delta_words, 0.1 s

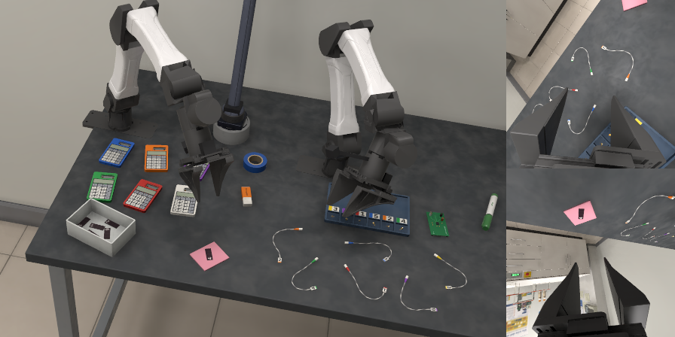R -5 1092 1142, 34 72 -60, 88 -1 48, 45. L 295 1125 1165, -33 81 -49, -33 39 86, 75. Camera 1245, 6 66 75, 100 -9 0

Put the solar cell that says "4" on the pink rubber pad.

R left 2 down 8 away 3 tipaway 1 tipleft 1 L right 0
